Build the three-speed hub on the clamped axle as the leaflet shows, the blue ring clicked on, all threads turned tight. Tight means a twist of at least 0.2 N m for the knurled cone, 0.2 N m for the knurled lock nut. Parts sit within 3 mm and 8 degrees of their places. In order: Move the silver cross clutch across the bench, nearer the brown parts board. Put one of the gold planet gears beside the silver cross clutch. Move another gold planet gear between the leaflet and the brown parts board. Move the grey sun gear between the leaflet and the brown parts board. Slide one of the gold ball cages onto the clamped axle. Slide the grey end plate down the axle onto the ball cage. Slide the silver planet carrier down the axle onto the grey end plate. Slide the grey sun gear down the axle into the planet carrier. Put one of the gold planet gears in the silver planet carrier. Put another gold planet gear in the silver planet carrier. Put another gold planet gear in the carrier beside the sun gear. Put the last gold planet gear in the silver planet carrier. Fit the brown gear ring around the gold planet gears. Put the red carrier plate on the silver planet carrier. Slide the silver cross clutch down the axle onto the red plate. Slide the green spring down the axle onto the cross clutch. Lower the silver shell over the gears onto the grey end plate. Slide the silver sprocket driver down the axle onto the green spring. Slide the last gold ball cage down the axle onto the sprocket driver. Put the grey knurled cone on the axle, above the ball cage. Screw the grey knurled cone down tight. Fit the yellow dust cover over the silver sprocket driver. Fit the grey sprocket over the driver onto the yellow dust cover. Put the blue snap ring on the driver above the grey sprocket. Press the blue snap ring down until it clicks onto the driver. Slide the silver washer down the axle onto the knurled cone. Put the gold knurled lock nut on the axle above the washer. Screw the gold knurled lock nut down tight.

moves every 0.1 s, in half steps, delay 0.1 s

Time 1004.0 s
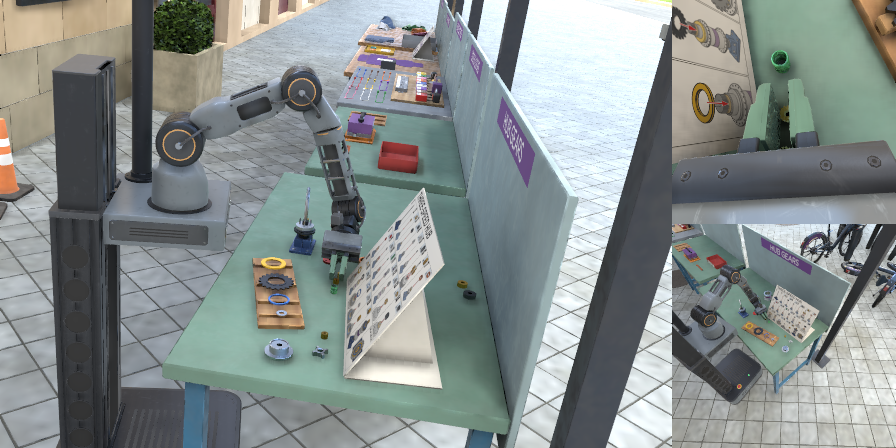C522 R520686627491559420401500511012e487580664

R500500500
hold
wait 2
R499482502
R497460508
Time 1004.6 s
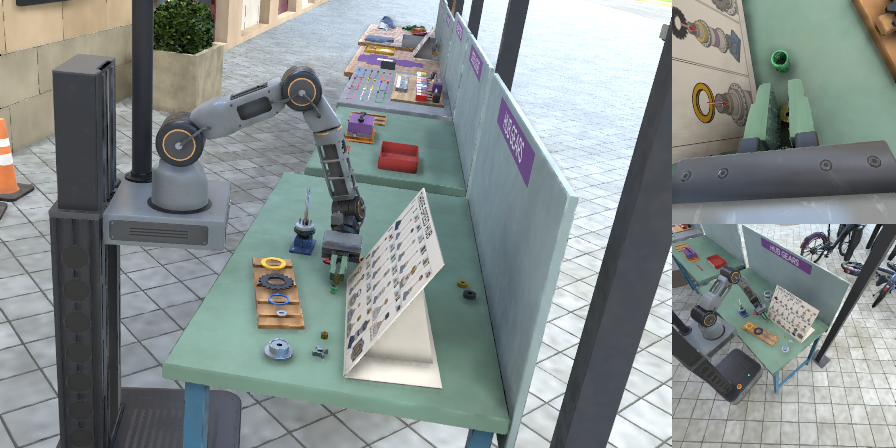C522 R520685628491559420401500511012e487580664

R492438519
R485426529
R478416543
R472414556
